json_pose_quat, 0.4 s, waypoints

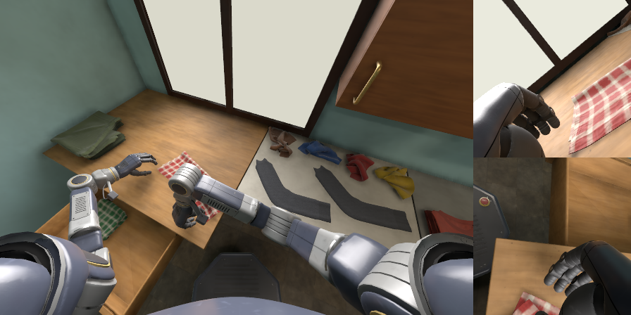R 294 148 803, 21 -33 -92, -52 76 -39, 31, tips 15 24 124, 21 70 125, 4 70 125, -13 70 121, -28 72 109. L 523 396 801, 44 -36 -82, -64 52 -57, 36, tips 14 -19 125, 21 -70 125, 4 -70 125, -12 -71 122, -28 -72 109. Base. Head 0 52. Camera 108 3 1407, 62 0 -79, 0 -100 0
{"right": {"position": [0.294, 0.148, 0.803], "rotation": [0.055, -0.290, 0.936, -0.191], "gripper": 0.031, "thumb": [0.015, 0.024, 0.124], "index": [0.021, 0.070, 0.125], "middle": [0.004, 0.070, 0.125], "ring": [-0.013, 0.070, 0.121], "little": [-0.028, 0.072, 0.109]}, "left": {"position": [0.523, 0.396, 0.801], "rotation": [0.130, -0.411, 0.861, -0.269], "gripper": 0.036, "thumb": [0.014, -0.019, 0.125], "index": [0.021, -0.070, 0.125], "middle": [0.004, -0.070, 0.125], "ring": [-0.012, -0.071, 0.122], "little": [-0.028, -0.072, 0.109]}, "base": [0.000, 0.000, 0.000], "head": [0.001, 0.906]}

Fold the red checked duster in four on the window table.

{"right": {"position": [0.280, 0.148, 0.862], "rotation": [0.010, -0.111, 0.992, -0.067], "gripper": 0.032, "thumb": [0.015, 0.023, 0.125]}, "left": {"position": [0.527, 0.414, 0.862], "rotation": [0.121, -0.508, 0.831, -0.192], "gripper": 0.031, "thumb": [0.015, -0.024, 0.124], "index": [0.021, -0.071, 0.125], "little": [-0.027, -0.072, 0.109]}}
